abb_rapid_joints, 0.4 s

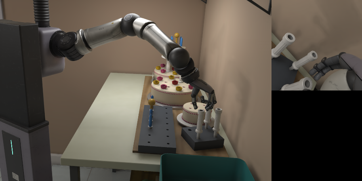R joints 136 53 -94 69 89 -54 -73, 121 -743 173, 0 0 -100, 48 -88 0, 27, tips 12 19 104, 20 58 105, 6 59 105, -8 34 55. Torso joints 773. Base. Camera -799 -1044 547, 80 51 -32, 54 -84 3
MoveAbsJ [135.9,53.5,-94.4,68.6,89.0,-54.1,-73.1], vmax, fine, tool0;
g_MoveTo 26.6;
Set_thumb [12.3,19.2,104.1];
Set_index [20.1,58.2,105.5];
Set_middle [5.5,58.6,105.3];
Set_ring [-8.3,33.9,55.3];
Set_torso [772.8];
Set_base [0.0,0.0,0.0];

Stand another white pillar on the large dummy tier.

MoveAbsJ [135.6,54.7,-92.3,68.6,89.4,-52.2,-74.5], vmax, fine, tool0;
g_MoveTo 15.9;
Set_thumb [12.4,21.7,104.1];
Set_index [20.1,50.3,105.5];
Set_middle [5.5,51.8,105.3];
Set_ring [-8.3,33.6,55.2];
Set_base [0.0,0.1,0.0];
